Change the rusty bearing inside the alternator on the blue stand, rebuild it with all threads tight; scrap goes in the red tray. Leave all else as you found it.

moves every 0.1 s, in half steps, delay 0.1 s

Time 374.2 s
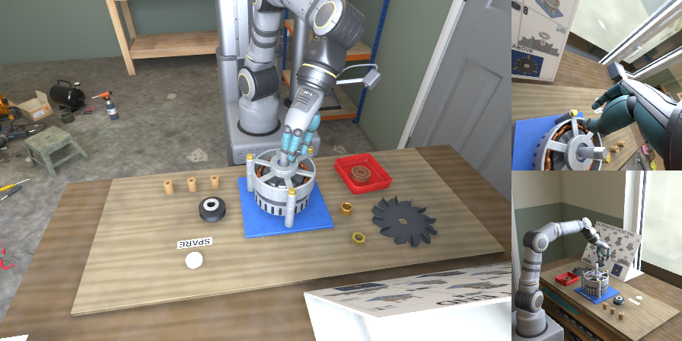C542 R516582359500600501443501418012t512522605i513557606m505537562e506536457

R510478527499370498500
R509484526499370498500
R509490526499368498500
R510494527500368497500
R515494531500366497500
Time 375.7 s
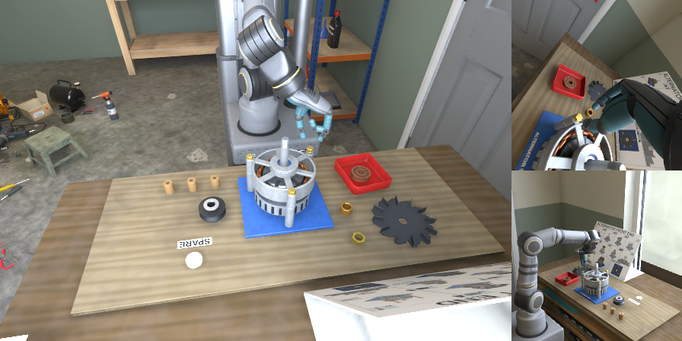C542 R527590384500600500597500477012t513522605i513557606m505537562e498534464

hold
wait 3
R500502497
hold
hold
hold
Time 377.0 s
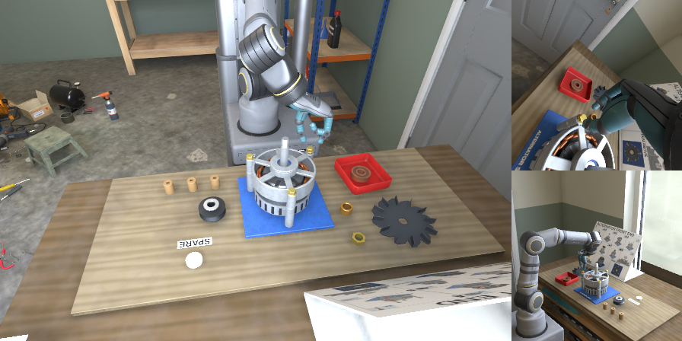C542 R527593384500600500600500495012t513522605i513557606m505537562e500535461

R500530500500434500500
R500528500500460500500
R498520501
hold
hold
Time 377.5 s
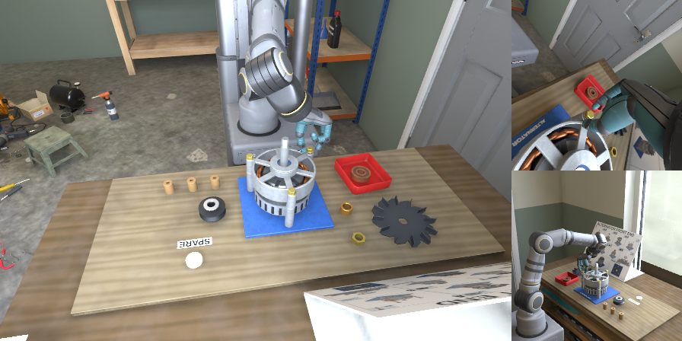C542 R527598384500600500595500530012t513522605i513557606m505537562e504538450

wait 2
R499500498t500506500i500492500
hold
Ri501492500
Rt500503500i501492499
R499500498500504500500t500503499i501495498
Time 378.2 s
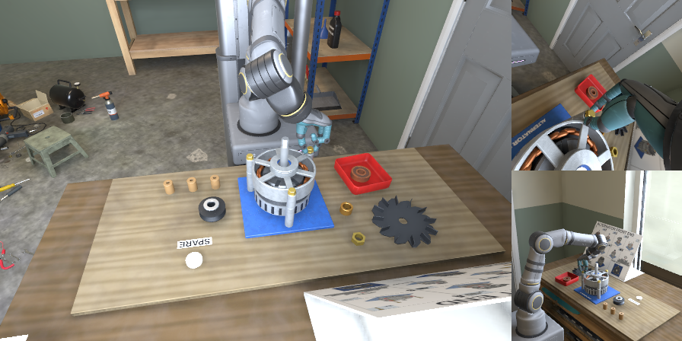C542 R527599384500600500595500530005t513526605i513551606m505537562e504538450

R499500498500508500500t501508497i502490496m500500499
R497500500500512500500t501514495i502487494m500500497
R497500500500522500500t501515495i502486495
R497498500500558500500m500500497
R499498498500596500500m500500497
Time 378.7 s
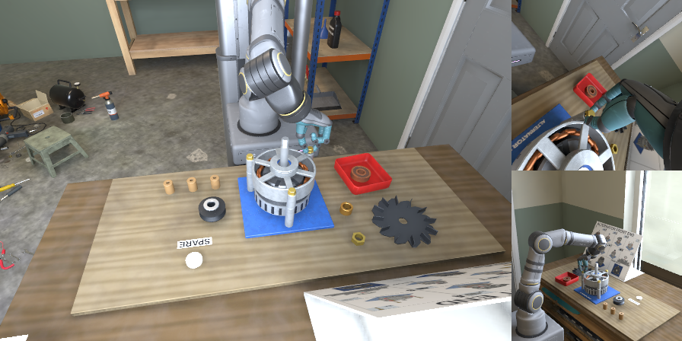C542 R527599384500600500597500524002t512528604i513548605m505537560e504537451

R499498498500626500500t502513496
R499498498500640500500t502512496i502488495m500500497
R499498498500644500500t503514496i503487495
R500498500500642500500m500500498
R500498500497636500500m500500498
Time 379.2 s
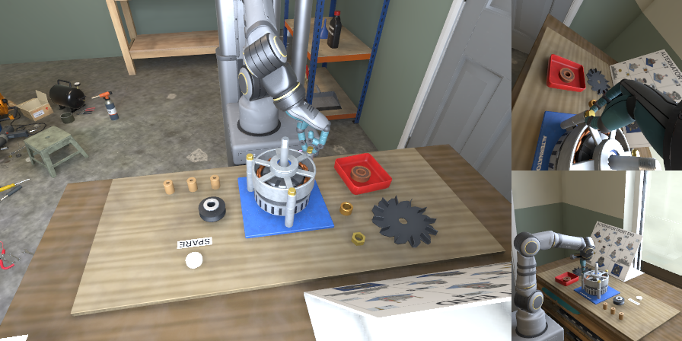C542 R527599384499600501585501447002t512528604i514548605m505537556e496534470

R500498500496632501500i501486495m500500498
R500498500497630502500
R500498500498630501500t506513495m500501498
R500498500498634501500
R500498500497640502500
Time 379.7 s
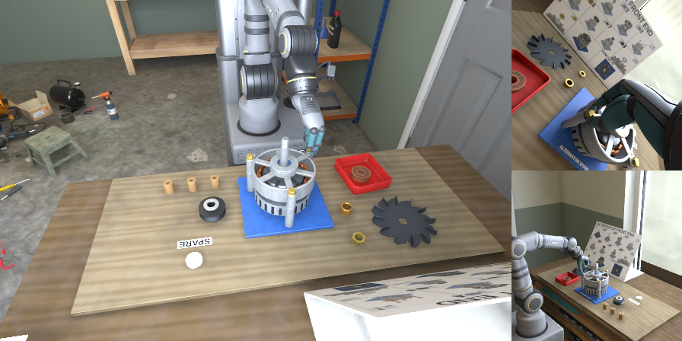C542 R526599384500600502509502400002t510529604i515549606m505537554e500535483

R500498500498644504500
R502498499498648504500
R502500499498648504500t506512496i501485494
R502500499497648502500
R500500497500628503500
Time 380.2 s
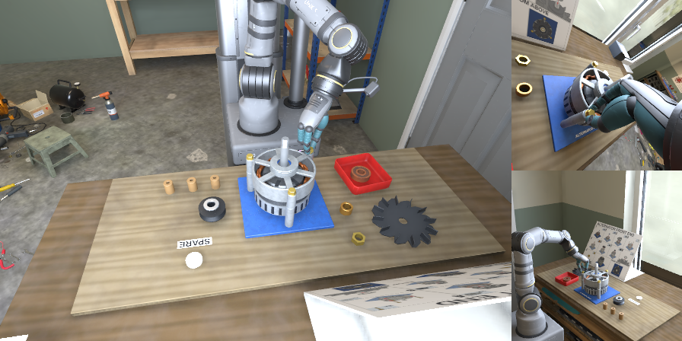C542 R526599385501600501422501438002t512529604i515549606m505538553e505534467

R500500497500584503500
hold
R500500497501514502500
hold
hold
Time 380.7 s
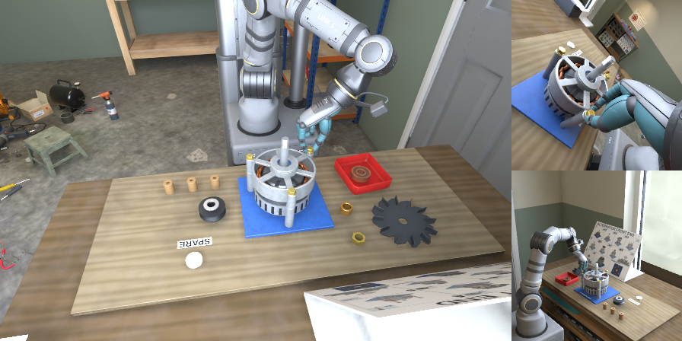C542 R526599385500600500400500490002t513528604i514549606m505538553e503538449

R499500498500500500500
hold
hold
hold
R500500497502492499500t505512496i502488495
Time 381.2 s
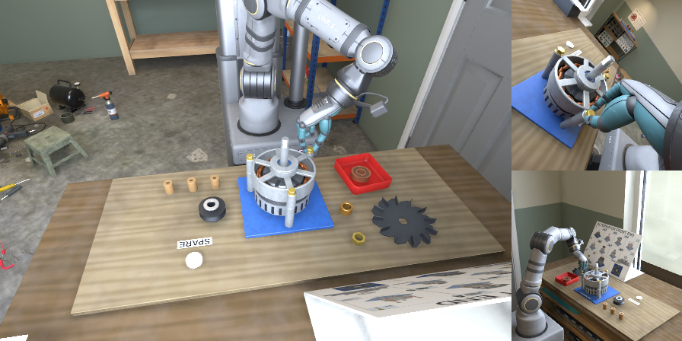C542 R526599385500600499400500491002t513528604i514548606m505538553e503538449

R500498497502476499500t502505498i500494498
R499496496502434499500t500499500i500501500
R499492496502392499500
R500492497503360500500t500498500i501501500
R499492498501348502500t500498500i500501500
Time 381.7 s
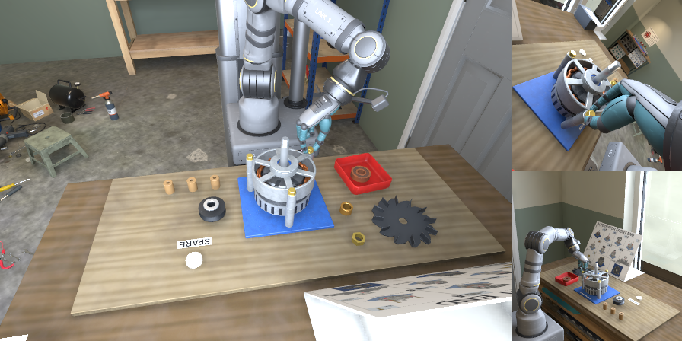C542 R527599384501600500407501463005t513527604i514551606m505538553e503535458

R499494498500344500500t500496500i500503500
R499494498499346498500t500495500i499507499m500499504
R498494497496352498500t500497500i499505499m500499503
R499496496496358498500m500499506
R499498496498364497500m500499506
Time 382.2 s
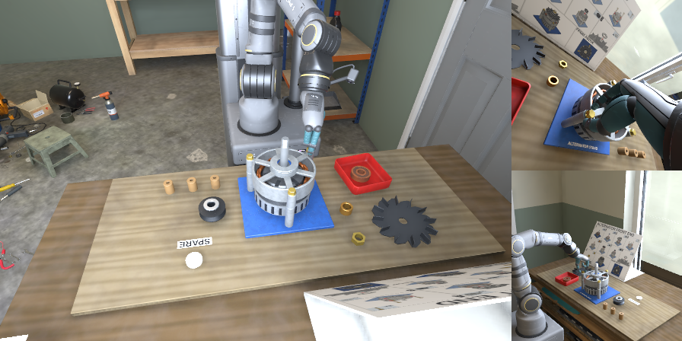C542 R527598385500600502486502401012t513522604i513556605m505537555e504535483

R499498496499366498500m500499504
R499500496500364497500i500499500m500499503
R500502497500356497500m500500502
R500504497499348496500
R500504497499342496500m500501501
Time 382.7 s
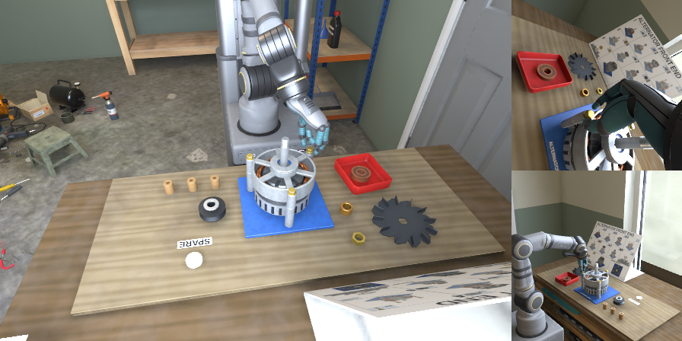C542 R526598384498600502572502431012t513522604i513557605m505535561e495534475

R500504497499350496500
R502504499501392494500
R500502500502440496500
hold
hold
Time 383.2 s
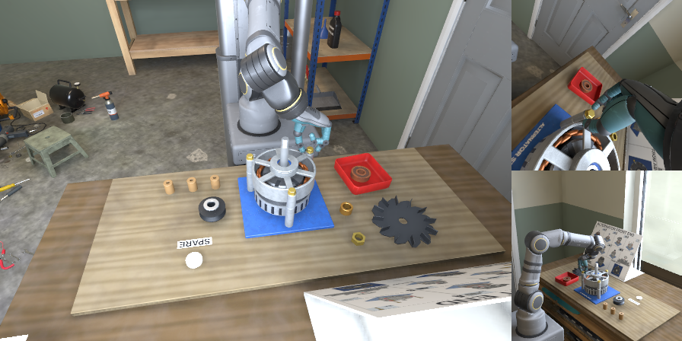C542 R527599384500600500599500511012t513522604i513557605m505536562e503536455

hold
R500500500500498500500
R500500500500490500500t500504500i500496500
R499500498500482500500
Rt500504500i500495500
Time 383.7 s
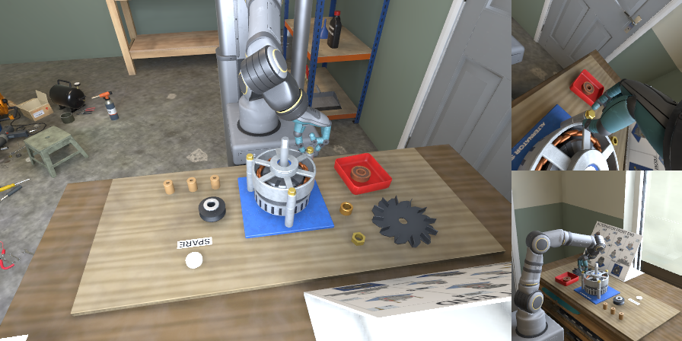C542 R527599384500600500599500515011t513522604i513556605m505536562e503536454

Rt499504500i500495500
R498500501500500500500i500495500
R498500501500508500500t500504500i501495500
R498500501500518500500t501500500i500498500
R499500498501532502500t501505499i501494498
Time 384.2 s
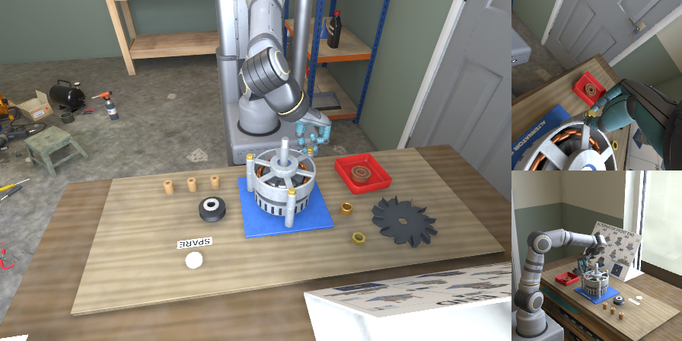C542 R527599384500600500598500520004t512527604i513550606m505536562e503537452

R499500498501570502500t502510497i502489496m500500498
R499500498501610502500t501513495i502486494m500500497
R497500500498642501500i502487495
R497498500498654501500t501513496i502486495m500500497
R497498500497650500500t502513496
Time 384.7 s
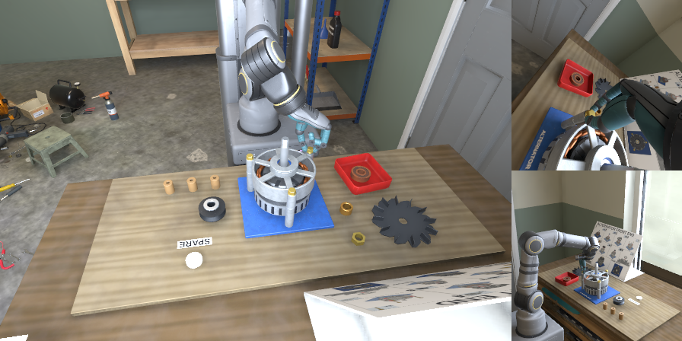C542 R527599384499600501595502469002t512528604i513549605m505536560e498534465

R499498498496642498500m500500497
R499498498494634499500t503512496
R499498498496630501500
R497498500498630501500m500500497
R497498500498636501500
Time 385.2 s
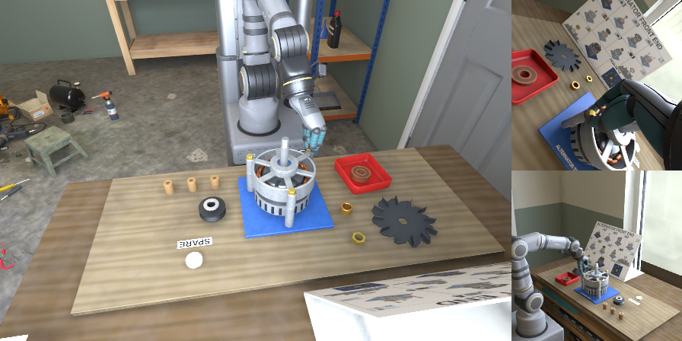C542 R526599384500600501526501403001t512529604i513549606m506537556e497535482

R497498500498646501500
R497498500498654504500
R497498500498660504500m500501499
R499498498498662504500
R499498498495656504500
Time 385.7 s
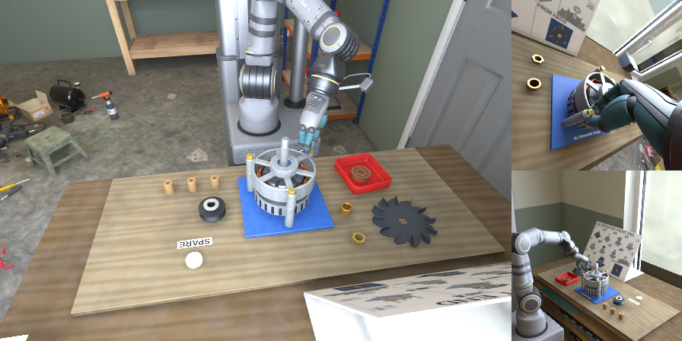C542 R526599385501600502433502426002t513529604i513549606m506537554e505534472

R499500498498618504500
hold
R498500501
hold
hold
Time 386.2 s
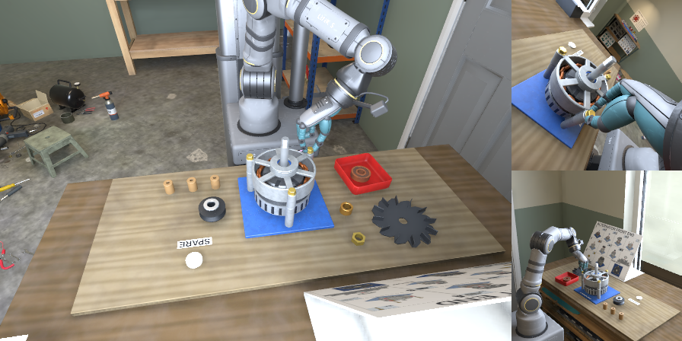C542 R526599385500600500401500490002t512528604i513549606m506538553e503538449

hold
R499500498500492500500t501507498i501492497
R499498498500478500500t500501500i500499500
R499496498500436500500t500499500i500501500
R499494498502394499500t500499500i500501500
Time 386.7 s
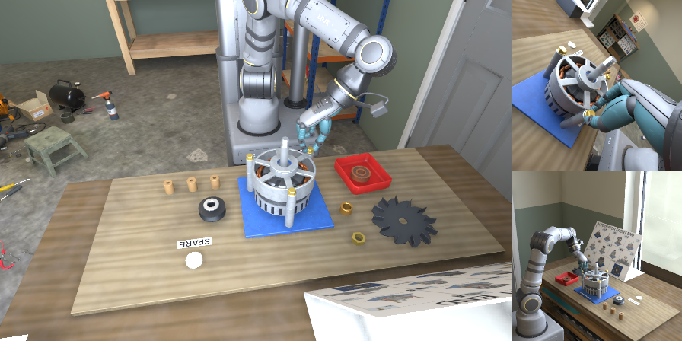C542 R526599385500600500401500486003t513528604i513549606m506538553e503537450

R497492500502360499500t500498500i500502500
R497492500500346500500t500497500i500502500
R499492498499344498500t500494500i500506499m500499502
R498494497497346500500t500496500i500506499m500500504
R499494496496354498500t500498500i500504499m500498505
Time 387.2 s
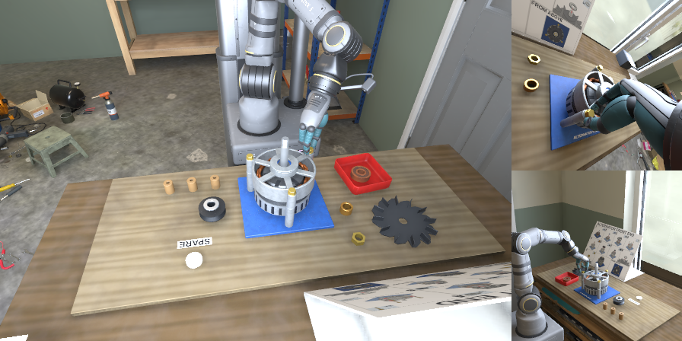C542 R527598385500600503447502415009t513524604i513554606m506537553e506534477

R499496496496360498500i500501500m500499506
R499498496498364497500m500500505
R499498496499366496500
R499500496500364497500m500500502
R500502497500358497500m500500501
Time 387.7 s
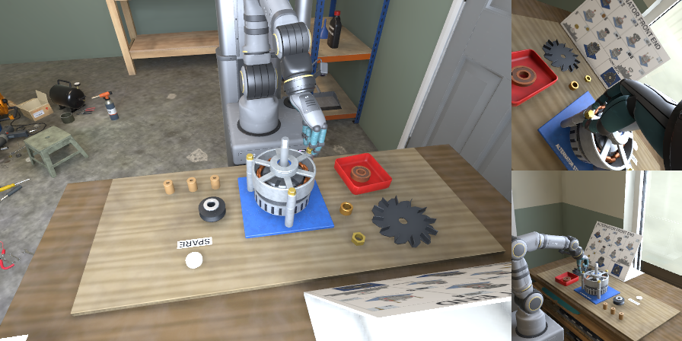C542 R526598385499600501541502409013t513522604i513557605m506536561e496535481

R500502497499350496500
R500504497499344496500
R502504496499350496500
R502504499502392496500
R502504499502440496500
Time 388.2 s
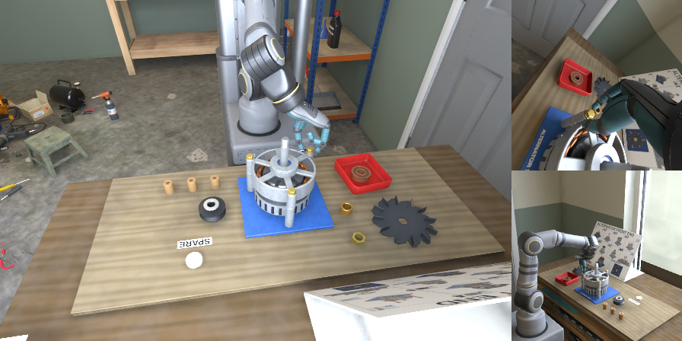C542 R526598384498600499599501487012t513522604i513557605m506536562e500535461

hold
hold
hold
R500500500501498502500t500501500
R500498500501490502500t500505500i500496500
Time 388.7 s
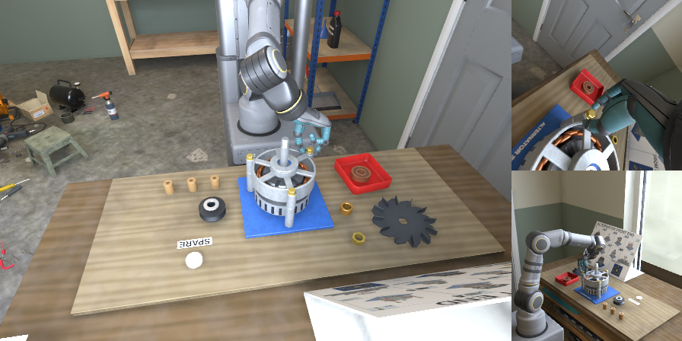C542 R527599384500600500599500513012t513522604i513557605m506536562e503536454

R500498500501484502500
R498498501500484500500t500505500i500496500
R497500500t500504500i500495500
R499500498500500500500t500504500
R499500498500508500500t500505500i500495500
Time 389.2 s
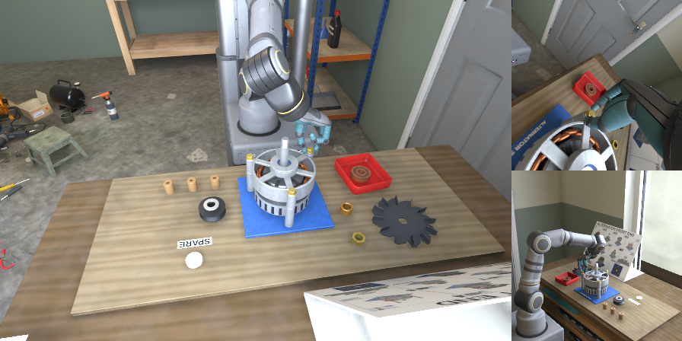C542 R527599384500600500598500521005t513527605i513553605m506536562e504537452

R500500500500518500500t500502499i500497499
R500500500500530500500t500507497i501493497m500500499
R500500500500568500500t501512495i502488495m500500497
R499498498500610500500t502514495i502488495
R499498498500642500500i502489496m500500497
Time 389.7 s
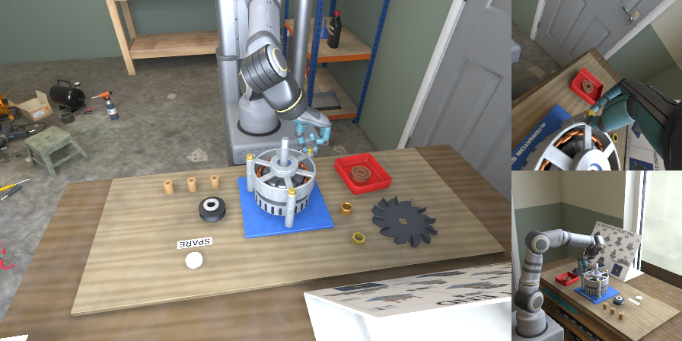C542 R527599384499600500600501505002t512529604i513549605m506536561e502536456

R499498498500654500500m500500497
R499498498497650500500
R499498498496640501500m500500497
R499496498496634501500
R499496498496630501500
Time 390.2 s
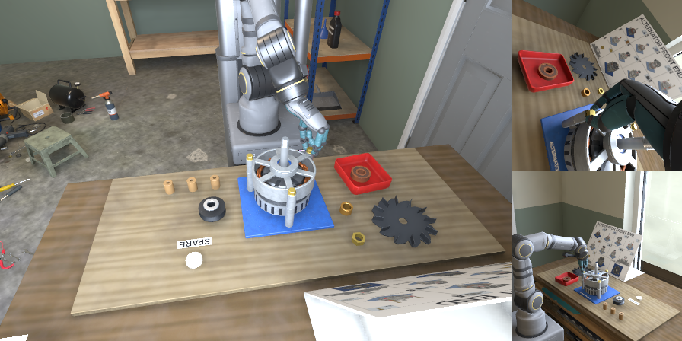C542 R526599384499600502558502419001t512529604i514550605m506537557e495534478

R499496498496630501500t503512496m500500498
R499498498497636502500
R497496500497646502500
R496498498498654504500i502488496m500501499
R496496498497660502500
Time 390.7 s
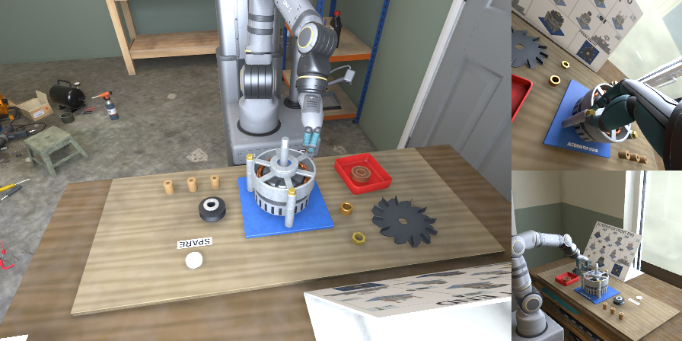C542 R527599385500600502471502404001t512530604i514550605m506537554e504535481

R496498498497662502500
R497498500497656502500
R497498500498618504500
hold
hold
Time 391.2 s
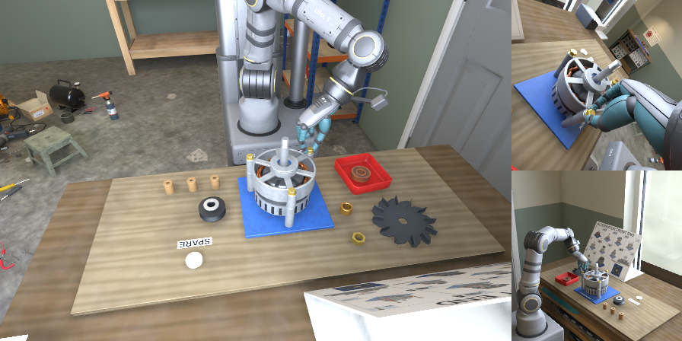C542 R527599385501600500402501478002t512529604i514550605m506538553e503536453

hold
hold
R497498500501502502500
hold
Rt504513496i501489496m500500499
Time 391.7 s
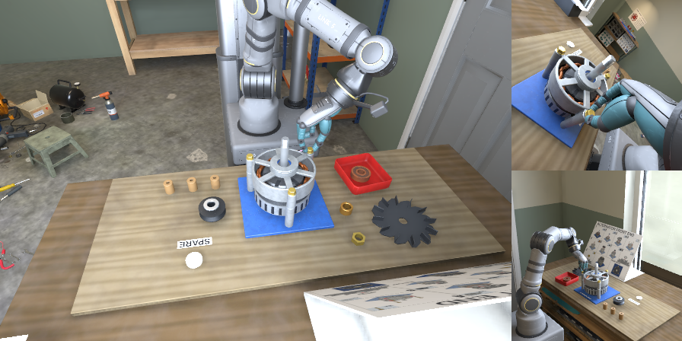C542 R527599385500600500400500490002t512529604i514549605m506538553e503538449

hold
R497498500502496499500t502507498i500494498
R497498500502488499500t499501500i500499500m500500501
R499496498502462499500t499499500i501501500m500500501
R499494498500418497500t499499500i500502500
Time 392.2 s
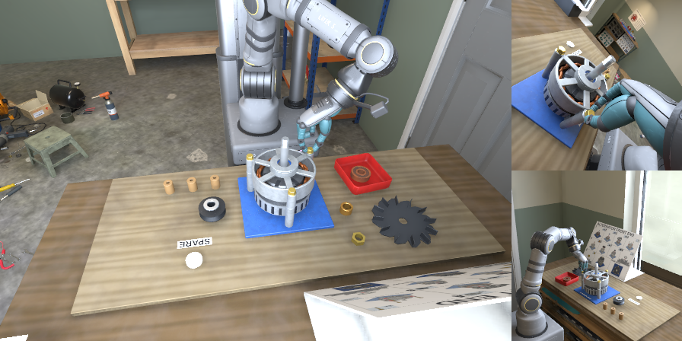C542 R526599385500600501401500489003t513528605i513550605m506538553e503538449

R499492498500378497500t499499500i500502500
R497492500500354500500t500498500i500503500
R497494500498344501500t500496499i501504500
R498494497497344500500
R499494496498348497500i500502500m500499502
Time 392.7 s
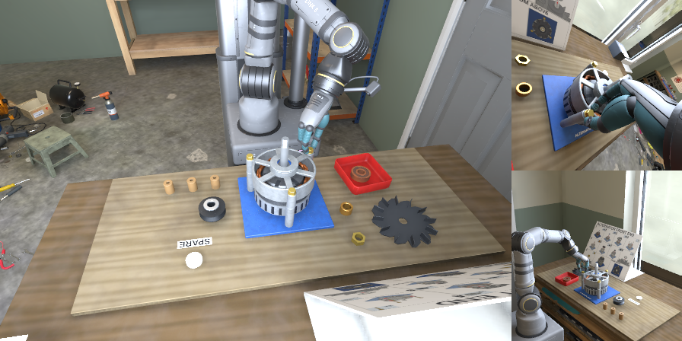C542 R527598385500600502436502423008t512525605i514554605m506538553e506534474

R499494496498354497500t500499500i499501500m500499505
R499496496498362497500t500499501m500499506
R499498496498366497500i499501500m499500505
R499500496498366497500m499500504
R499500496498362497500
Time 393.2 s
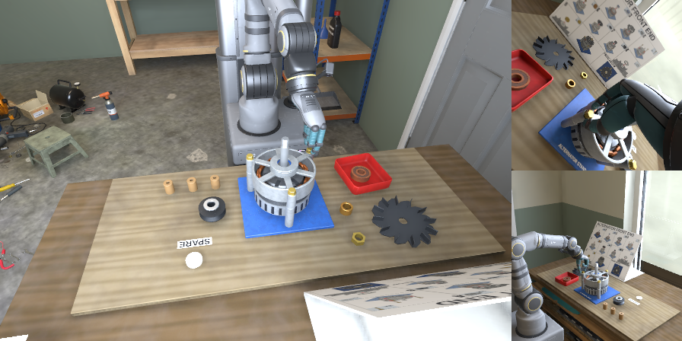C542 R527598385499600502531502405012t512522605i514556605m506536559e498535482

R500502497499354496500m500500502
R500502497499346496500
R502504496499342496500
R502504496499366496500
R500504497502412496500
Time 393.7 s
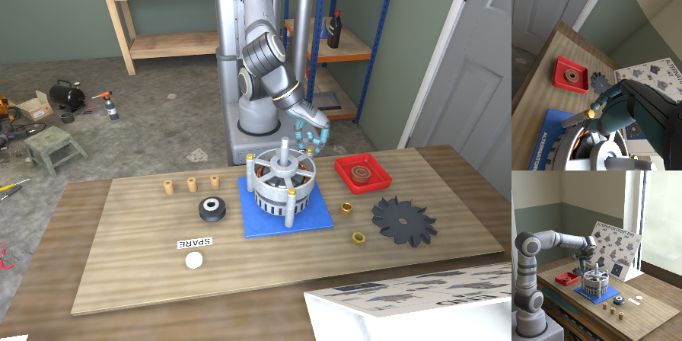C542 R526598384498600500597502475012t512522605i513557605m505536562e499534464

hold
hold
hold
R500500500
R500500500500500500500
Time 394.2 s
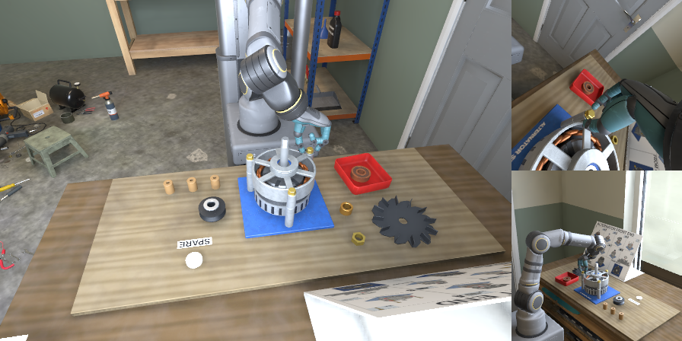C542 R527599384500600500599500513012t512522605i513557605m505536562e503536454

hold
R500500500500494500500t501506500i500496500
R500500500500486500500
R500500500500482500500t501506500i500496500
Rt500506500i500495500
Rt500501500i500495500
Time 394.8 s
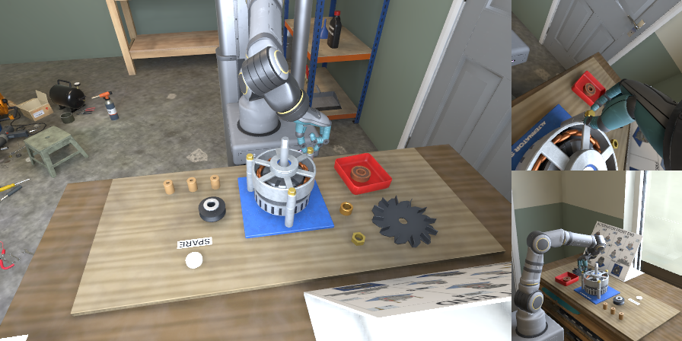C542 R527599384500600500598500520005t513527605i513553605m505536562e503537453

R500500500500502500500i500495500
R502500499500512500500t500505498i500498499
R499500498500522500500t501511497i501494498m500500499
R499500498500550500500t501516495i502489496m500500497
R500500500500592500500t501517494i502488495
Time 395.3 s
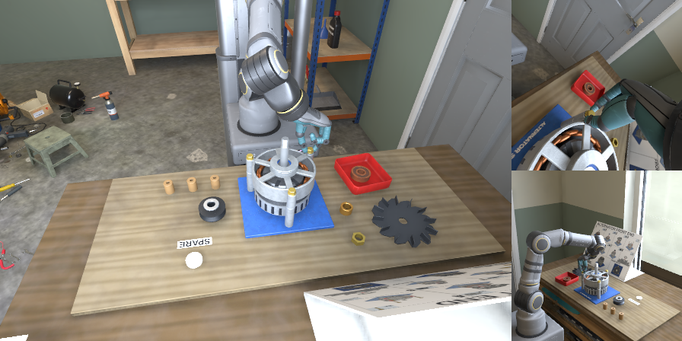C542 R527599384500600500599500514002t513528605i513550605m505536562e503536453

R500498500500630500500m500500497
R500498500500650500500t502515495m500500497
R500498497499652498500
R500498497497646500500m500500497
R500498497496636501500
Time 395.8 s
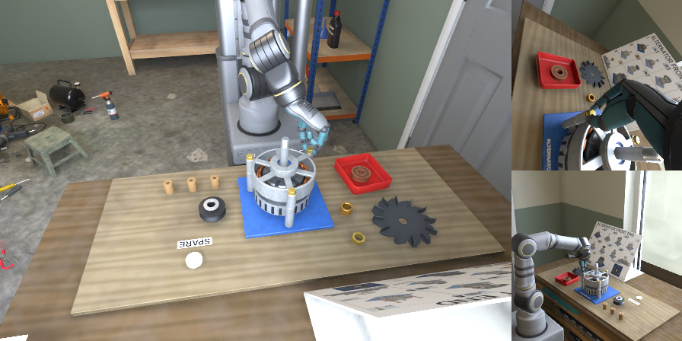C542 R527599384499600502573502432001t511530604i513550605m505537557e495534473

R499496498496632501500
R498496497496628501500m500500498
R498496497498634501500
R498498497498640501500
R499498498498650501500t503514495m500501498
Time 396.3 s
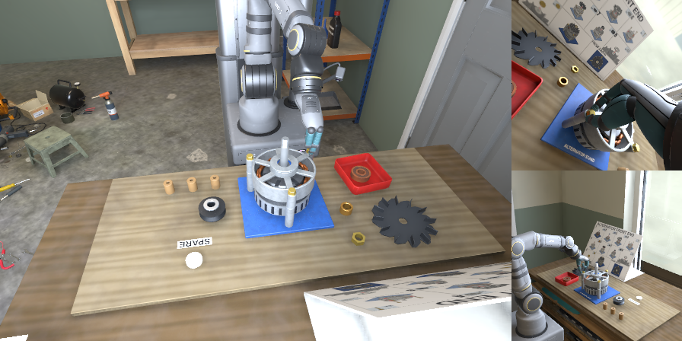C542 R527599385501600502490502401001t512530604i513550605m505537554e501535483

R497498500498656504500
R497498500498660504500
R496498498498662504500
R497498500498640504500
R497498500499594506500
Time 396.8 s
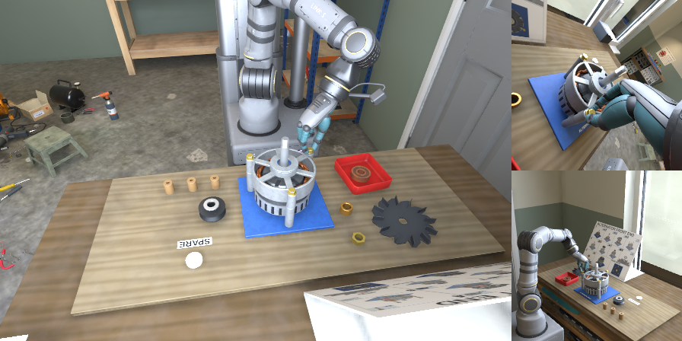C542 R527599385502600500408502461001t512531604i513551605m505538553e504535462

R496498501501548504500
hold
hold
hold
R497498500500492500500t502511497i502489497
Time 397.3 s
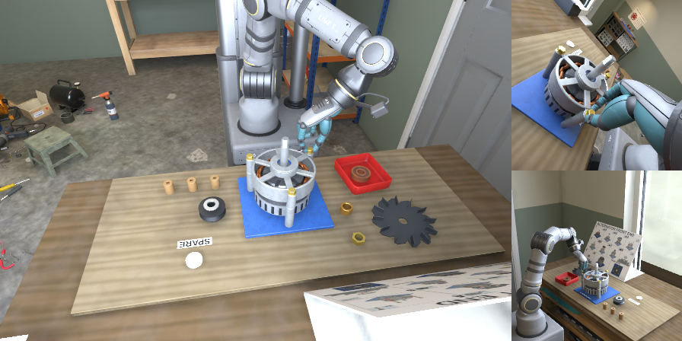C542 R527599385500600500400500491001t513530604i513550605m505538553e503538449

R497498500500476500500t501504499i501496499
R497494500502434499500t500499500i500501500
R497492500502392499500
R497492500502360499500t500499500i500502500
R499492498500346500500t500498500i500502500
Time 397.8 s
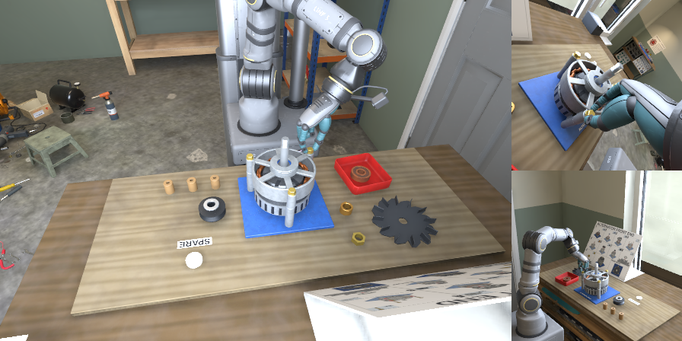C542 R527598384501600501411501455005t513528605i513552605m505538552e503535458

R499494498498344501500t500495500i500504500m500500501
R499494496497346500500t499494499i499505499m500499504
R498494497496352498500t500496500i500503500m500500505
R499496496496358498500t500498500i500501500m500500505
R499498496498364497500m500501504
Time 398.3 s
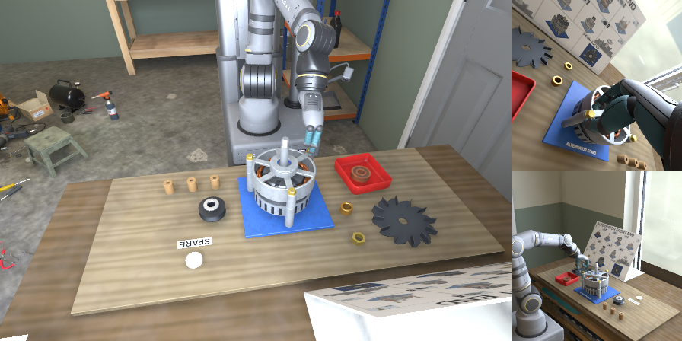C542 R527598385500600502496502400013t513522605i513557605m505537556e504535483

R499498496498366497500
R499498496498364497500m500500502
R500502497499356496500m500500502
R502502496499348496500
R502504496499342496500
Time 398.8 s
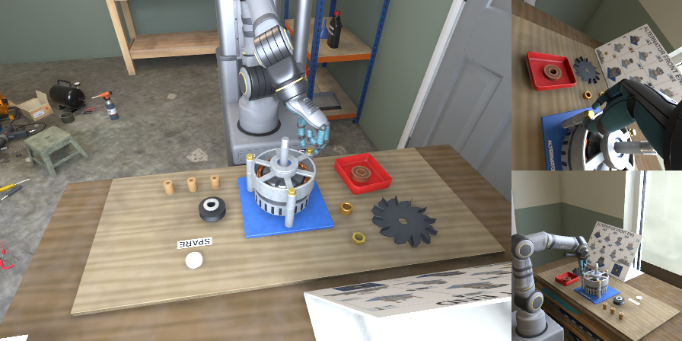C542 R527598385499600501579502439013t513522605i513557605m505537560e495534476

R502504496499352496500m500500501
R500504497499394496500
R502504499500440497500m500499501
R500502500
hold
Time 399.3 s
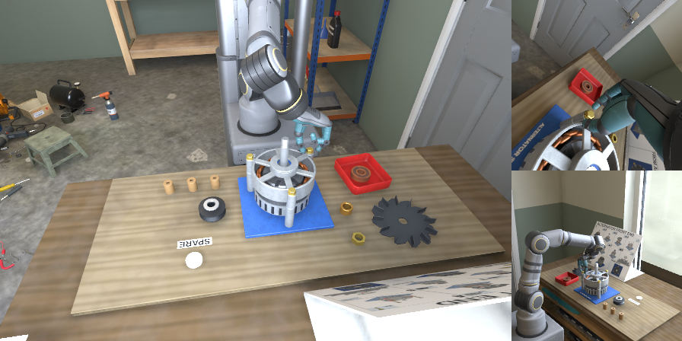C542 R527599384500600499599500512013t513522605i513557605m506537562e503536455

hold
Rt500501500i500501500
R499500498500494500500t500506500i500496500
R499500498500488500500
R499500498500486500500t500506500
Rt500506500i500496500
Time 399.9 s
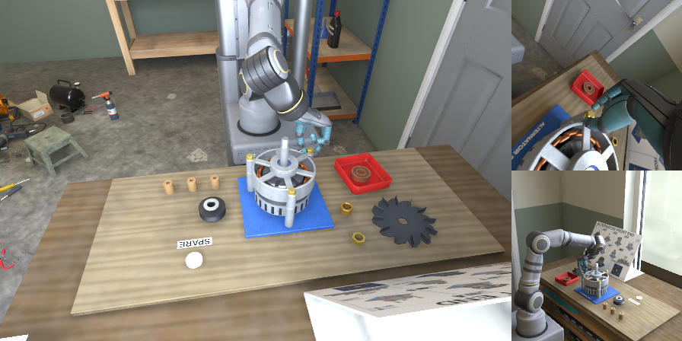C542 R527599384500600500599500516008t513525605i513555605m506537562e503536453

R500498500501500502500t500500499i500496500
R500498500501508502500i500496500
R500500500500516500500t500499499i501495500
R499500498500528500500
R499500498500566500500t500502500i500498500
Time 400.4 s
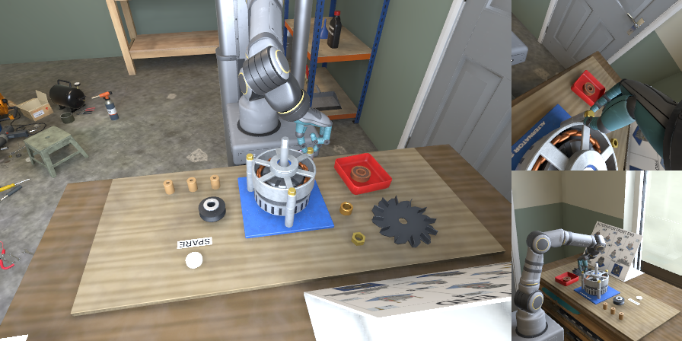C542 R527599384500600500599500516005t513526604i513550605m506537562e503536453

R499498498500608500500t501508498i501494497m500500499
R498498501500642500500t501513496i501489495m500500497
R498498501500654500500t502514496i502488495
R500496500497650500500i502488495m500500497
R499496498497640500500m500500497
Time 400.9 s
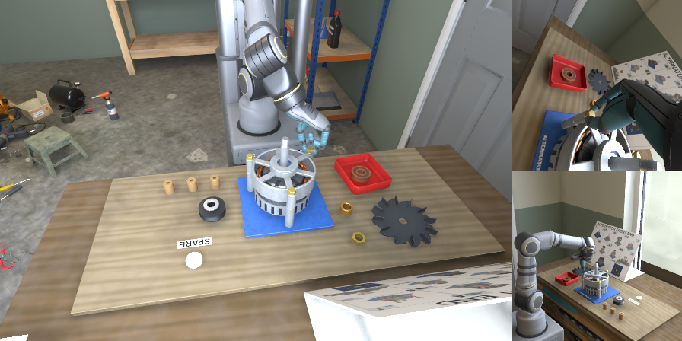C542 R527599384499600502586502448002t511528604i513549605m506537560e496534470

R499496498494632499500i502487495
R499496498496630501500m500500497
R500496500496630501500
R500496500498638501500
R500496500497646502500t503511496m500500498
